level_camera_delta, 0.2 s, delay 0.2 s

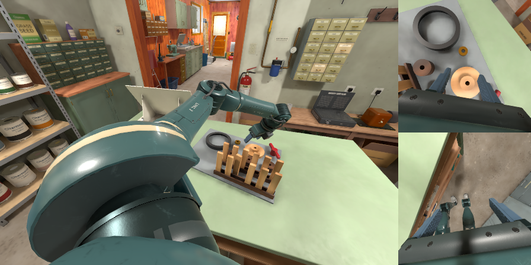R 389 309 -80, 0 100 0, 46 0 -89, 110. L 266 444 572, -19 89 41, 91 1 41, 63. Base. Head 63 35. Camera 1388, 0 58 81, 100 0 0

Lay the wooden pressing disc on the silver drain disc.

R500500500 L523521496498502498500 B500500500
